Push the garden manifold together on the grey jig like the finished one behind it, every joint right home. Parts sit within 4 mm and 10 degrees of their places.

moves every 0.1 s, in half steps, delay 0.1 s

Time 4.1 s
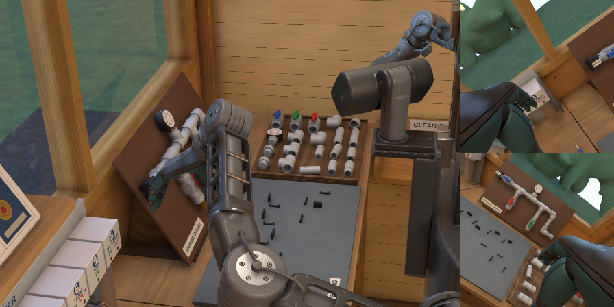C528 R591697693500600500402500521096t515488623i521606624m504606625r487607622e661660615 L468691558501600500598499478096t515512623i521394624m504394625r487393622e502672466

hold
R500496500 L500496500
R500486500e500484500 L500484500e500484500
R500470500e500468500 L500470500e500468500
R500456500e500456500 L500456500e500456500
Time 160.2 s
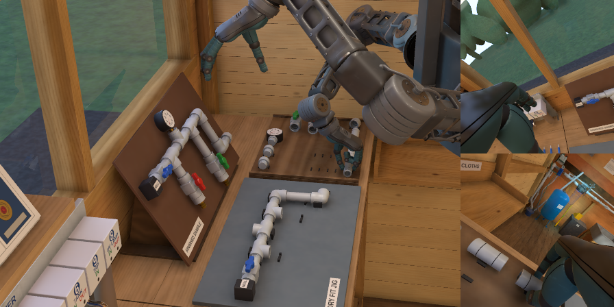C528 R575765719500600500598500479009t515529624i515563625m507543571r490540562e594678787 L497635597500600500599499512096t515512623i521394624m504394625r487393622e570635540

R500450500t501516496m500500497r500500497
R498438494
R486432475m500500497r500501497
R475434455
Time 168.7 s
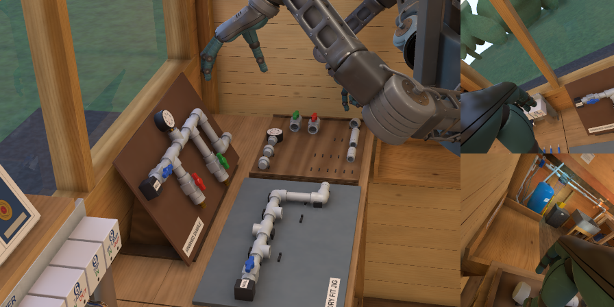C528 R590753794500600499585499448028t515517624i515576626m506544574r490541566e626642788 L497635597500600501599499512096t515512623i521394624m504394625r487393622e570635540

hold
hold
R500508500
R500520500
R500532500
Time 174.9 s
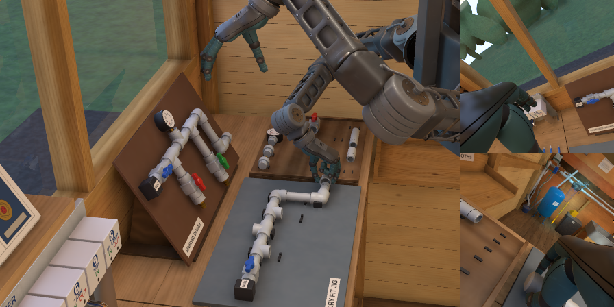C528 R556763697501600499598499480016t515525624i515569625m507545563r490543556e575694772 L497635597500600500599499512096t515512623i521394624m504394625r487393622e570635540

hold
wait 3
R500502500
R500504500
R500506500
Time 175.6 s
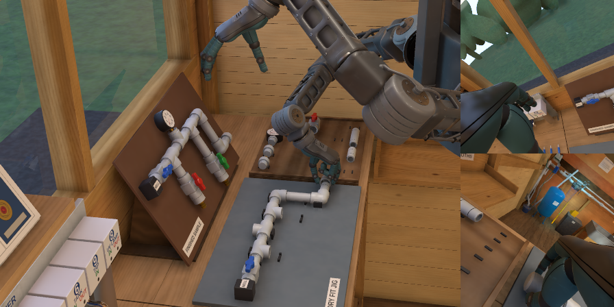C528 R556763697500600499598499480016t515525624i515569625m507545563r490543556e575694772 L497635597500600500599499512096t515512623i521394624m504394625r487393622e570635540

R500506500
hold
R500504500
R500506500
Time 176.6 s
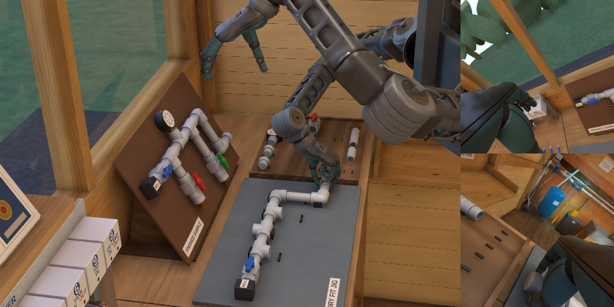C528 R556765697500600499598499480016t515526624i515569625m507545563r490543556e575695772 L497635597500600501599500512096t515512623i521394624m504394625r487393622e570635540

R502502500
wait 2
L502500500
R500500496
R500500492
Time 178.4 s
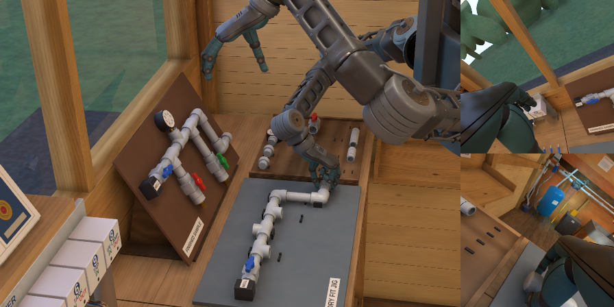C528 R555764693501600499598499480016t516526624i515569626m507545563r490543556e573697769 L497635597500600501599499512096t515512623i521394624m504394625r487393622e570635540

R498502494
R498502492
R497502490
hold
hold
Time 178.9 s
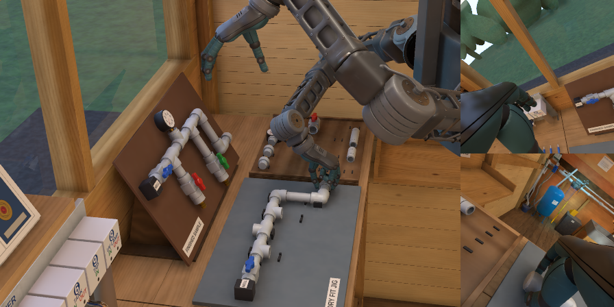C528 R555764692501600500598499480016t517526624i516569626m507545563r490543556e572697768 L497635597500600501599499512096t515512623i521394624m504394625r487393622e570635540

R500502498
hold
hold
R500500498
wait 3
R500500500
hold
hold
R500500498 L502500500
hold
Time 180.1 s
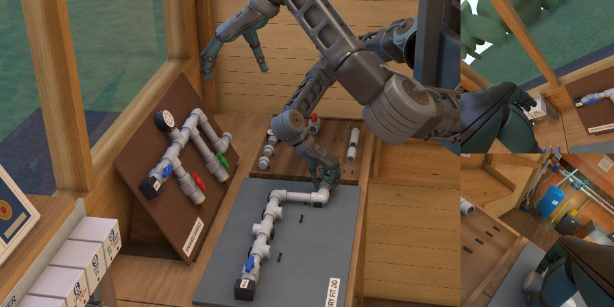C528 R555764692500600499598499480016t517526624i515569626m507545563r490543556e572697769 L497635597500600501599499512096t515512623i521394624m504394625r487393622e570635540

Rt499509498i501491498
R498502496t500501500i500499500
Rt500498500i500502500
Rt500496500i500504500
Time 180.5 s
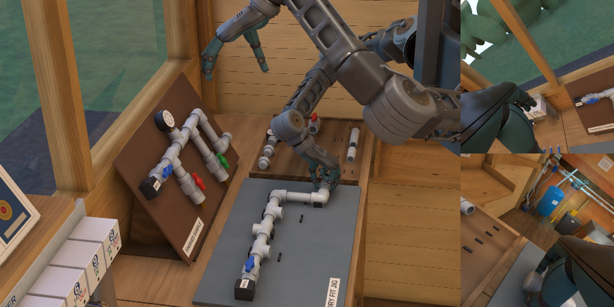C528 R555764692501600499598499480019t517524625i515571626m507545563r490543556e572697768 L497635597500600501599499512096t515512623i521394624m504394625r487393622e570635540

Rt499493500i500506500m500499502r500499502
Rt499494500m500499506r500499505
Ri500502500m500498507r500498506
Rt499499500m500500506r500499506
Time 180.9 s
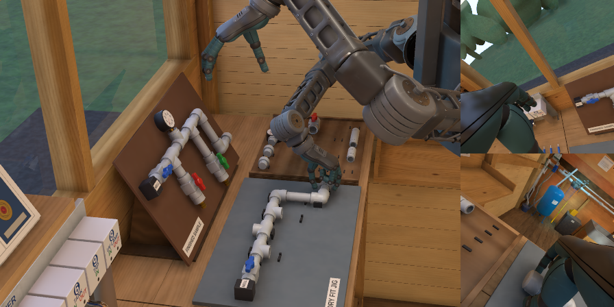C528 R555765692500600499598499480027t516518625i515576626m507543568r490541561e572698768 L497635597500600501599499512096t515512623i521394624m504394625r487393622e570635540

Rm500500505r500499504
Rr500500503
R500492500m500500502
R500478500
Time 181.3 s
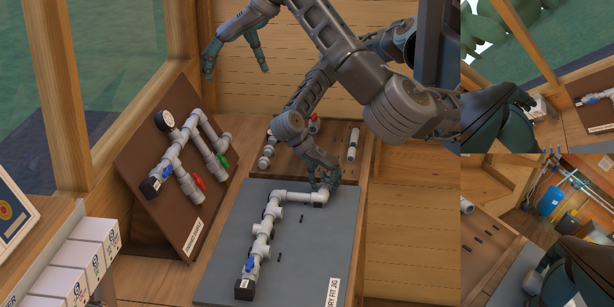C528 R555765692500600499598499480027t515518625i515576626m507543573r490540565e572698768 L497635597500600500599499512096t515512623i521394624m504394625r487393622e570635540

R500458502m500500501
R502438506
R511428521
R527432550
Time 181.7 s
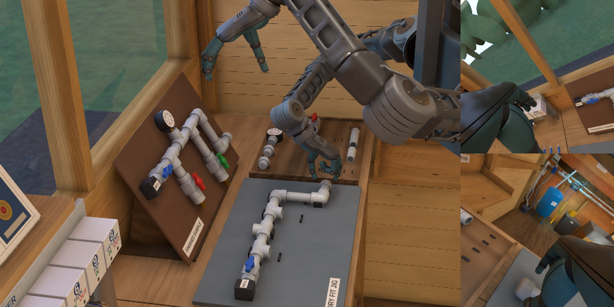C528 R556753694500600499598500480027t515518625i515576626m507543574r490540566e573693772 L497635597500600500599500512096t515512623i521394624m504394625r487393622e570635540

R541448578
R550472595
R552490599
R554498601500502500500
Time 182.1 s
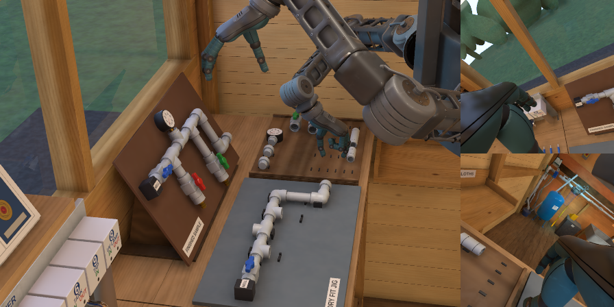C528 R565746712500600499598500480027t515518625i515576626m507543574r490540566e588679784 L497635597500600501599499512096t515512623i521394624m504394625r487393622e570635540

R554500603
R554504603
R548512595
R541522580
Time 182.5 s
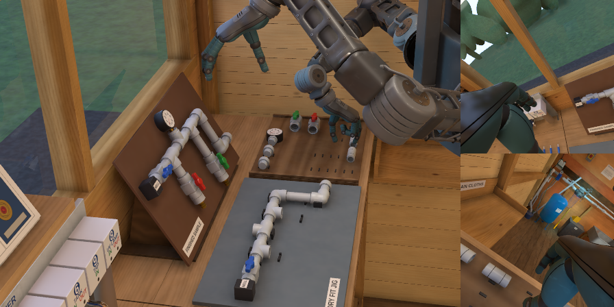C528 R575746730500600499598500479027t515518625i515576626m507543574r490540566e603664790 L497635597500600501599499512096t515512623i521394624m504394625r487393622e570635540

R532532558
R518536535
R507530516
R502516504
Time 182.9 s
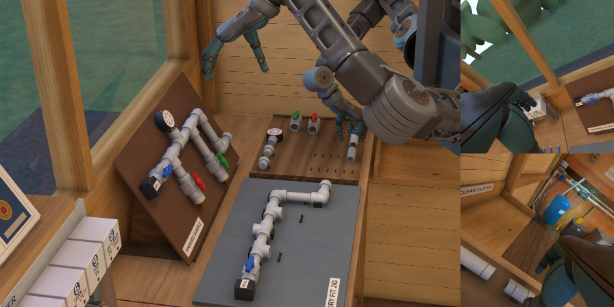C528 R580753741500600499598500479027t515518625i515576626m507543574r490540566e610655791 L497635597500600501599499512096t515512623i521394624m504394625r487393622e570635540

hold
R500500500
hold
R500504500t500503499i500497499
R500514500t500508499i500492499m500500499r500500499
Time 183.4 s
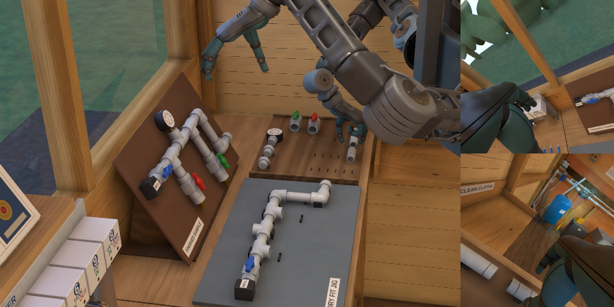C528 R580754741500600499598500479026t515518624i515575625m507543574r490540566e610656791 L497635597500600501599499512096t515512623i521394624m504394625r487393622e570635540

R500526500t500502500i500498500m500501500r500500501
R500534500t500507499i500494499m500500499r500500499
R500536500t500501500i500499500m500500501r500500501
R500534500t500499500i500501500
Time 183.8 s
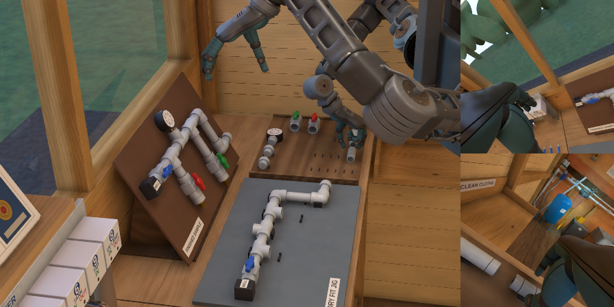C528 R580760741500600499598500479016t516525624i515569625m507543574r490540565e607660791 L497635597500600500599499512096t515512623i521394624m504394625r487393622e570635540

R500530500
R500522500
R500512500
hold
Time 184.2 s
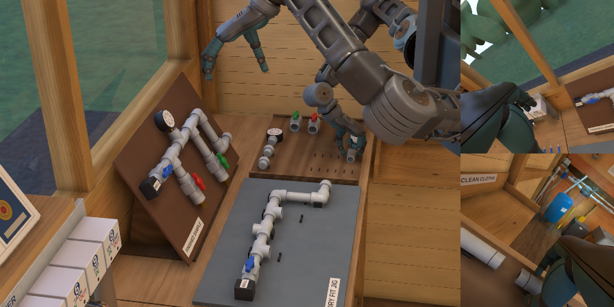C528 R580765741500600499598500479020t515522624i515572625m507543574r490540566e606663790 L497635597500600500599499512096t515512623i521394624m504394625r487393622e570635540

hold
R500500500
hold
Rt500510500i500491500
Rt500503500i500498500m500500499r500500499
Ri500499500m499500500r499500500
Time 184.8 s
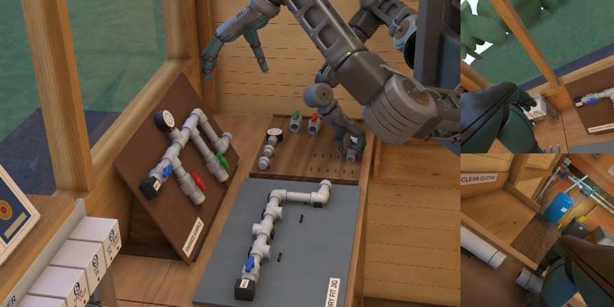C528 R580765741500600499598500479014t515527624i515568625m507543574r490540566e606663790 L497635597500600501599499512096t515512623i521394624m504394625r487393622e570635540

Rt500503500i500496500
Rt500503500i500497500r500500501
Rt500503500i500496500r501500500
hold
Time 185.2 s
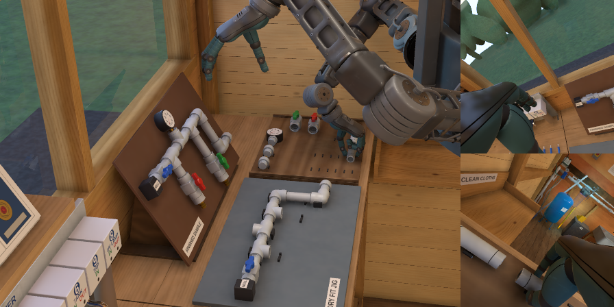C528 R580765741500600499598500479011t515528624i516566626m506543574r490540566e606663790 L497635597500600501599499512096t515512623i521394624m504394625r487393622e570635540

Rt500507498i501492498m500500498r500500498
Rt501513496i502486496m501500497r500500497
Rt501515496i502485495m501500497r500500497
R500494500m500500497r500500497
R500478500m500500497r500500497
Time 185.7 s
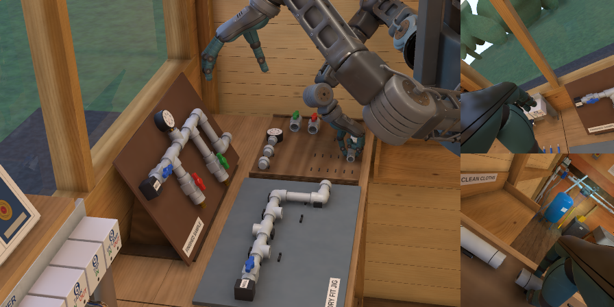C528 R580765741500600499598500479009t515530624i516564625m507543572r490540564e606663790 L497635597500600501599499512096t515512623i521394624m504394625r487393622e570635540

R500458498500502500500m500500497r500500497
R498438494500508500500m500500497r500500497
R491428479500516500500
R479430451500524498500m500500497r500501497
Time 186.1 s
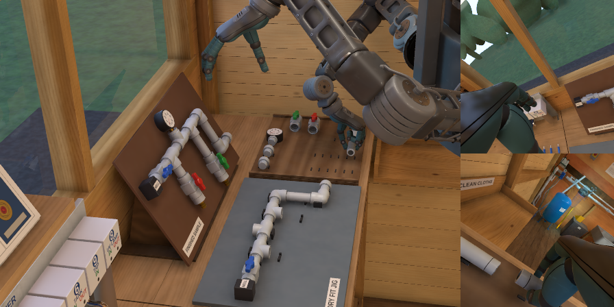C528 R580755740500600500597500475009t515530624i516564625m507543567r490540559e610656791 L497635597500600501599499512096t515512623i521394624m504394625r487393622e570635540

R465446424498530500500
R458468406498534500500m500500497
R456488398500534500500t502515496m500501498r500501499
R454498395500534498500
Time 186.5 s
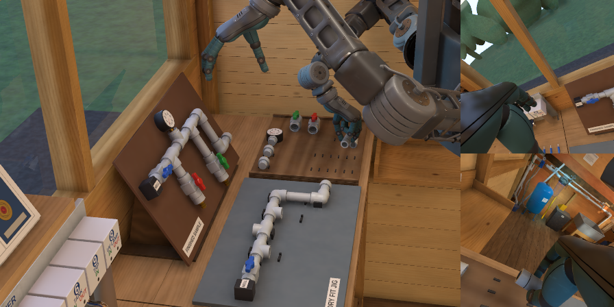C528 R574746727500600499591500458009t515530624i516564625m507543565r490541557e606660791 L497635597500600501599499512096t515512623i521394624m504394625r487393622e570635540

R452500395498532500500
R452500397498532500500e434562476
R454500397500534500500
R454500397500534502500
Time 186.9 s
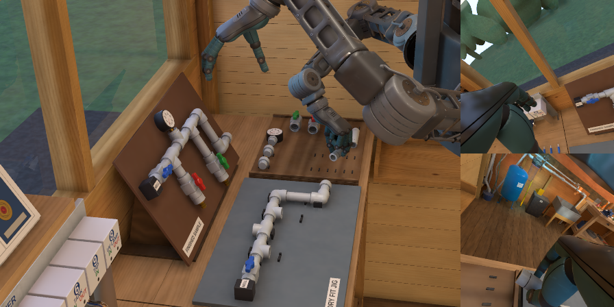C528 R565746705501600499578499438009t516530624i516564625m507544563r490542556e593674787 L497635597501600500599499512096t515512623i521394624m504394625r487393622e570635540

R456500396500534500500
R454500397498534500500
R452500397498534502500
R454500397500534502500e439542446
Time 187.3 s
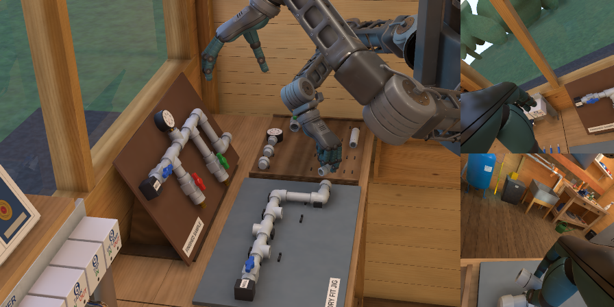C528 R555745684501600500561499421009t516530624i516564625m507544563r490542556e580686778 L497635597500600500599499512096t515512623i521394624m504394625r487393622e570635540

R454500397500532500500e436536440
R454498397498532500500
R454500397498534502500
R456500396500534502500
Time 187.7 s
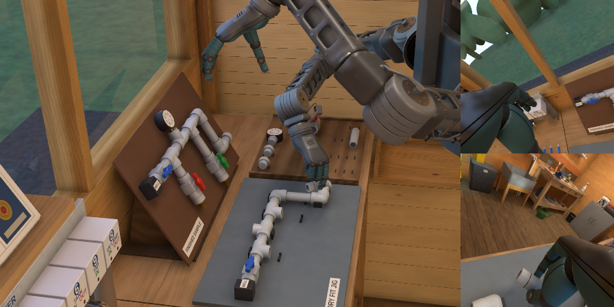C528 R546745662501600499541499409009t516530624i516564625m507544563r490542556e567695766 L497635597500600500599499512096t515512623i521394624m504394625r487393622e570635540

R454500397500534500500
R454500397498534500500
R454500399498534502500
R454500397500532502500
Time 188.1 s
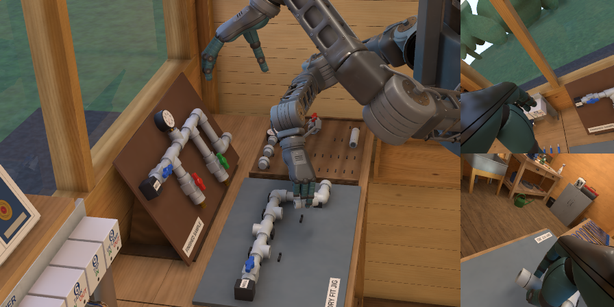C528 R535745638501600499515499401009t516530624i516564625m507544563r490542556e554702745 L497635597500600500599499512096t515512623i521394624m504394625r487393622e570635540

R454502397500532502500
R454510399500534500500e470508408
R458520408500532500500
R466536428500528502500
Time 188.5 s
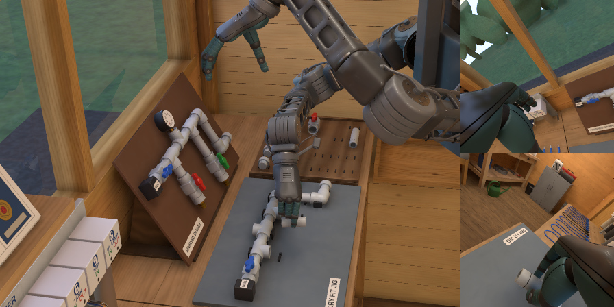C528 R526746617502600499492500400009t516530624i516564625m507544563r490542556e548704725 L497635597501600500599499512096t515512623i521394624m504394625r487393622e570635540

R477546451498522502500
R489548477
R496536492500506502500
R498520500
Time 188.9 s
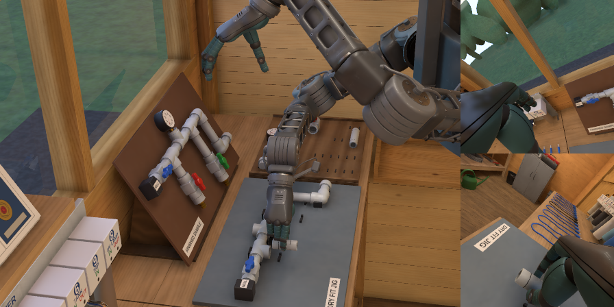C528 R522754607501600499480499402009t516530624i516564625m507544563r490542556e549707719 L497635597500600500599499512096t515512623i521394624m504394625r487393622e570635540

hold
hold
hold
hold
R498504506
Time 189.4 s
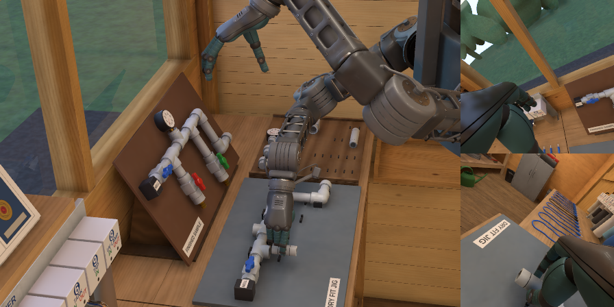C528 R522756607500600499478499402009t516530624i516564625m507544563r490542556e550708718 L497635597500600501599499512096t515512623i521394624m504394625r487393622e570635540

R499510514
R499514520
R499516522
R497516520
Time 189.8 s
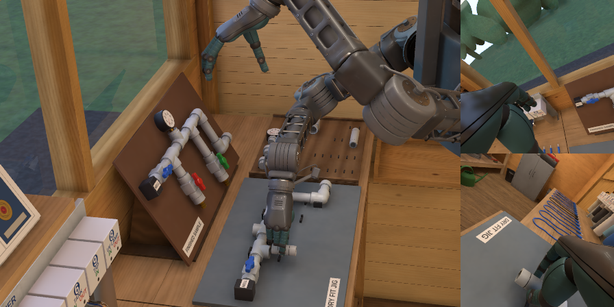C528 R521758610500600499478499402009t516530624i516564625m507544563r490542556e550709721 L497635597500600501599499512096t515512623i521394624m504394625r487393622e570635540

R497518520
R499518514
R500518506500500498500
R498516502
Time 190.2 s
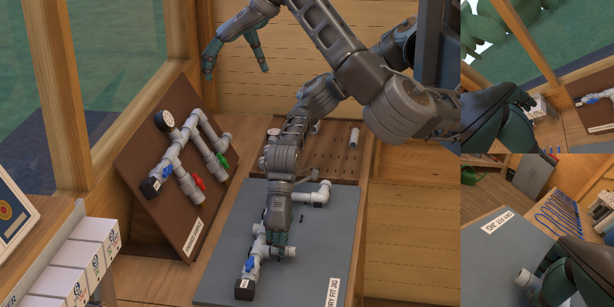C528 R521762614500600499478499402009t516530624i516564625m507544563r490542556e552710724 L497635597500600501599499512096t515512623i521394624m504394625r487393622e570635540

R498510500
R500504500
hold
hold
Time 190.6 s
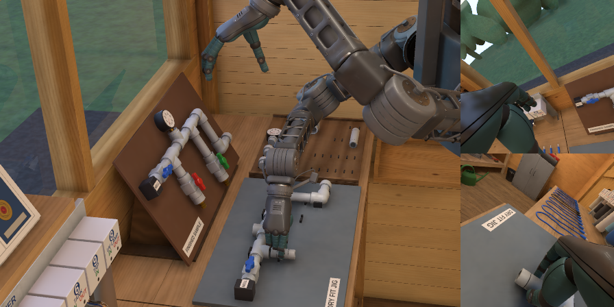C528 R521764614501600499478499402009t516530624i516564625m507544563r490542556e552711724 L497635597500600501599499512096t515512623i521394624m504394625r487393622e570635540

R498500500
R494500500
R490500503
R488500503
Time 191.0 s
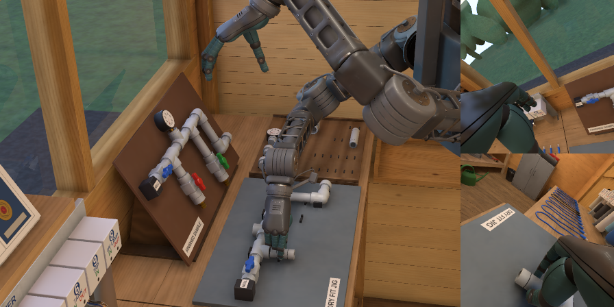C528 R520764614501600499478499402009t516530624i516564625m507544563r490542556e552710723 L497635597500600500599499512096t515512623i521394624m504394625r487393622e570635540

R488500503
R488500503
R488500503
R490500503
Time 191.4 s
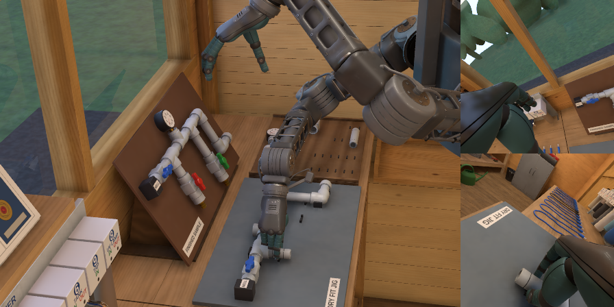C528 R518764614501600499478499402009t516530624i516564625m507544563r490542556e552710723 L497635597500600500599499512096t515512623i521394624m504394625r487393622e570635540

R492500500
R494500500
R496500500
hold
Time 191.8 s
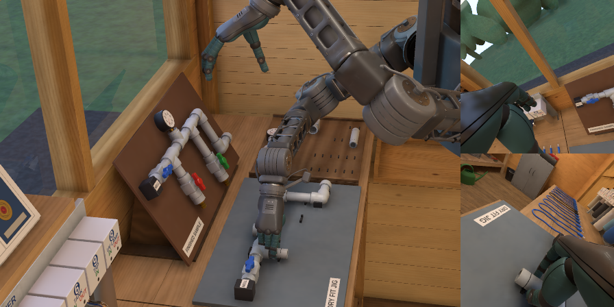C528 R516764615501600499478499402009t516530624i516564625m507544563r490542556e551710723 L497635597500600500599499512096t515512623i521394624m504394625r487393622e570635540

hold
Rt500508498i501493498
Rt500501500i500499500
Rt500498500i500502500
Rt500496500i500504500
Rt500494500i500506500m500499503r500499502
Rm500500506r500499505
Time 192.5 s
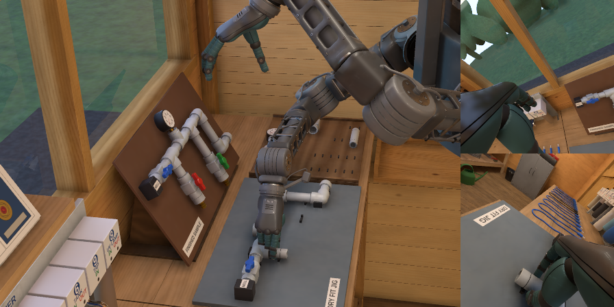C528 R516764615501600499478499402015t515526624i516567625m507544563r490542556e551710723 L497635597500600501599499512096t515512623i521394624m504394625r487393622e570635540

Rm500500506r500498506
Rm500500506r500499506
R500498500m500500505r500499505
Rr500500503
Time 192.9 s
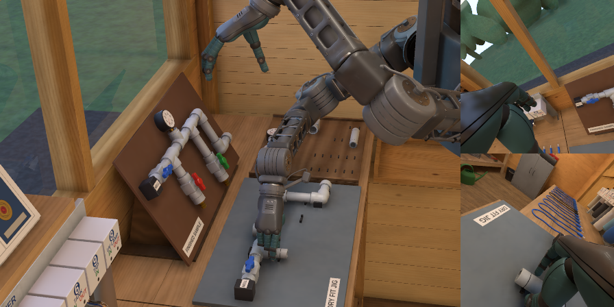C528 R516764615501600499478499402020t515522624i515571625m507544571r490540564e551710723 L497635597500600501599499512096t515512623i521394624m504394625r487393622e570635540

R500490500
R500478500m500500501
R498458500
R498438502
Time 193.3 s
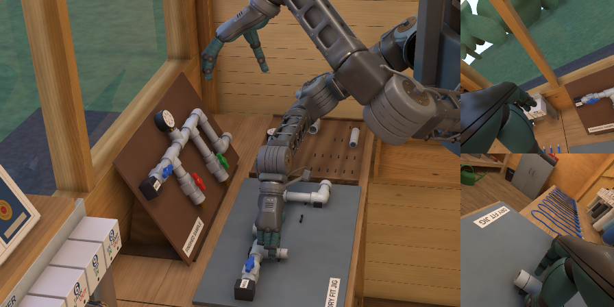C528 R516761615501600499478499402020t515522624i515572625m507544574r490540566e550708723 L497635597500600501599499512096t515512623i521394624m504394625r487393622e570635540

R499420516500502502500
R498412536500504500500e486462541
R496422564500506500500
R493446587500508500500
